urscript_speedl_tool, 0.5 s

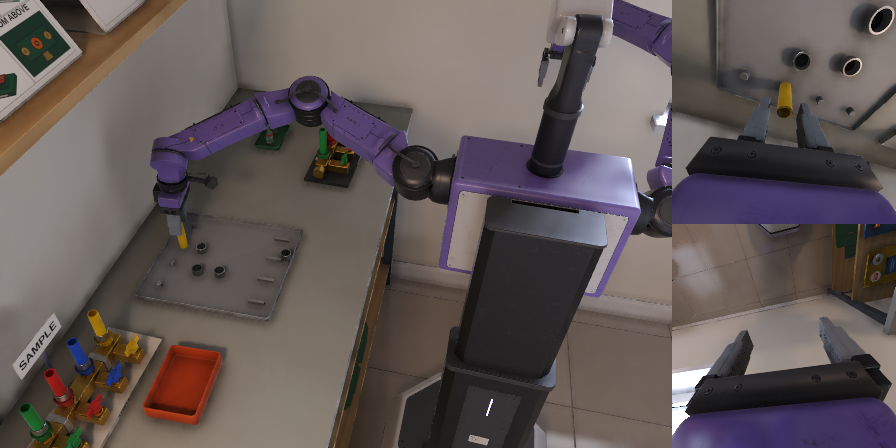R 582 755 1350, 0 100 0, -97 0 26, 94. L -395 965 1043, -10 99 1, -5 0 -100, 39. Base. Camera 1046, 0 68 73, 100 1 0

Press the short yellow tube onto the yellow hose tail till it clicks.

speedl(in_tool([0.000, 0.000, 0.000, 0.00, 0.00, 0.00]), a=5) # right
rq_move(0) # right
speedl(in_tool([0.005, 0.000, 0.052, 0.00, 0.00, 0.00]), a=5) # left
rq_move(150) # left
set_base([0.000, 0.000, 0.000])
